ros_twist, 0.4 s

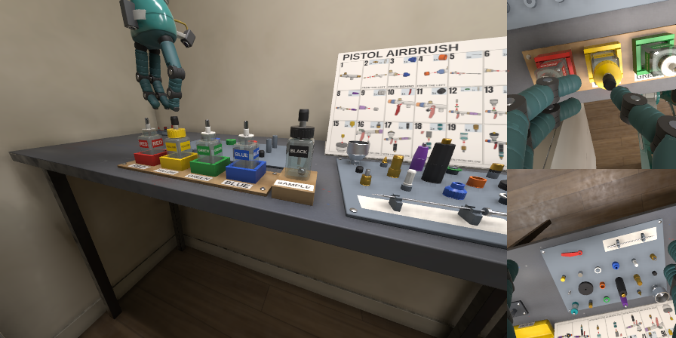R 352 -119 260, 0 0 -100, 0 100 0, 126, tips 0 -75 146, 12 74 147, -12 74 147. L 360 385 133, -1 -1 -100, 0 -100 1, 26, tips 0 26 150, 12 -17 147, -12 -17 146. Base. Head 34 20. Camera 169 52 121, 77 53 -35, 56 -83 0

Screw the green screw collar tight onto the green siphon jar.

right_twist: {linear: {x: 0.000, y: 0.000, z: 0.000}, angular: {x: 0.00, y: 0.00, z: 0.00}}
right_gripper: {position: 0.126}
right_thumb: {thumb_x: 0.000, thumb_y: 0.000, thumb_z: 0.000}
right_index: {index_x: 0.000, index_y: 0.000, index_z: 0.000}
right_middle: {middle_x: 0.000, middle_y: 0.000, middle_z: 0.000}
left_twist: {linear: {x: 0.004, y: 0.000, z: 0.002}, angular: {x: 0.00, y: 0.00, z: 0.03}}
left_gripper: {position: 0.021}
left_thumb: {thumb_x: 0.000, thumb_y: -0.005, thumb_z: -0.007}
left_index: {index_x: 0.000, index_y: -0.008, index_z: 0.000}
left_middle: {middle_x: 0.000, middle_y: -0.007, middle_z: 0.000}
cmd_vel: {linear: {x: 0.000, y: 0.000}, angular: {z: 0.000}}
head: {pan: 0.00, tilt: 0.00}
